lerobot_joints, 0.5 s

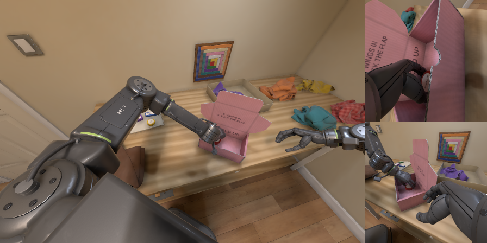R joints 76 52 -84 71 136 -67 -29, 541 -212 952, -46 44 -77, 69 72 0, 34, tips 13 16 104, 18 63 105, 3 63 105, -11 63 102, -23 65 92. L joints 86 25 -119 101 30 -51 61, 537 48 823, 22 26 -94, -76 65 0, 50, tips 13 -13 104, 19 -78 107, 5 -74 105, -9 -36 47, -18 -35 43. Torso joints 716. Base. Head 27 48. Camera 125 35 1385, 59 30 -74, 45 -89 0
{"right_j1.pos": 75.7, "right_j2.pos": 51.8, "right_j3.pos": -84.4, "right_j4.pos": 70.9, "right_j5.pos": 135.9, "right_j6.pos": -67.0, "right_j7.pos": -28.6, "right_grip.pos": 42, "right_thumb_x.pos": 12.6, "right_thumb_y.pos": 16.5, "right_thumb_z.pos": 104.3, "right_index_x.pos": 17.6, "right_index_y.pos": 62.8, "right_index_z.pos": 105.4, "right_middle_x.pos": 3.2, "right_middle_y.pos": 62.8, "right_middle_z.pos": 105.2, "right_ring_x.pos": -10.6, "right_ring_y.pos": 63.2, "right_ring_z.pos": 101.8, "right_little_x.pos": -22.8, "right_little_y.pos": 64.8, "right_little_z.pos": 92.0, "left_j1.pos": 86.1, "left_j2.pos": 25.2, "left_j3.pos": -119.2, "left_j4.pos": 101.4, "left_j5.pos": 30.0, "left_j6.pos": -51.4, "left_j7.pos": 61.4, "left_grip.pos": 62, "left_thumb_x.pos": 12.6, "left_thumb_y.pos": -13.5, "left_thumb_z.pos": 104.3, "left_index_x.pos": 19.4, "left_index_y.pos": -78.1, "left_index_z.pos": 107.0, "left_middle_x.pos": 5.0, "left_middle_y.pos": -74.2, "left_middle_z.pos": 105.0, "left_ring_x.pos": -8.9, "left_ring_y.pos": -35.7, "left_ring_z.pos": 46.7, "left_little_x.pos": -18.5, "left_little_y.pos": -34.8, "left_little_z.pos": 42.9, "t1.pos": 716.3, "forward.pos": 0.0, "left.pos": 0.0, "turn_left.pos": 0.0, "pan.pos": 26.9, "tilt.pos": 48.0}

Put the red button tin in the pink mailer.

{"right_j1.pos": 75.7, "right_j2.pos": 51.7, "right_j3.pos": -84.4, "right_j4.pos": 70.8, "right_j5.pos": 135.9, "right_j6.pos": -67.1, "right_j7.pos": -28.7, "right_grip.pos": 42, "right_thumb_x.pos": 12.7, "right_thumb_y.pos": 16.4, "right_thumb_z.pos": 104.3, "right_index_x.pos": 17.7, "right_index_y.pos": 62.6, "right_index_z.pos": 105.3, "right_middle_x.pos": 3.2, "right_middle_y.pos": 62.0, "right_middle_z.pos": 105.2, "right_ring_x.pos": -10.6, "right_ring_y.pos": 62.4, "right_ring_z.pos": 101.8, "right_little_x.pos": -23.6, "right_little_y.pos": 64.5, "right_little_z.pos": 92.0, "left_j1.pos": 85.8, "left_j2.pos": 25.3, "left_j3.pos": -119.2, "left_j4.pos": 101.2, "left_j5.pos": 29.5, "left_j6.pos": -51.2, "left_j7.pos": 61.4, "left_grip.pos": 44, "left_thumb_x.pos": 12.1, "left_thumb_y.pos": -24.7, "left_thumb_z.pos": 102.4, "left_index_x.pos": 19.4, "left_index_y.pos": -77.5, "left_index_z.pos": 107.1, "left_middle_x.pos": 5.0, "left_middle_y.pos": -63.6, "left_middle_z.pos": 103.3, "left_ring_x.pos": -9.0, "left_ring_y.pos": -35.9, "left_ring_z.pos": 46.3, "left_little_x.pos": -18.1, "left_little_y.pos": -34.9, "left_little_z.pos": 43.1, "t1.pos": 716.4, "forward.pos": 0.0, "left.pos": -0.2, "turn_left.pos": 0.0, "pan.pos": 26.8, "tilt.pos": 48.0}
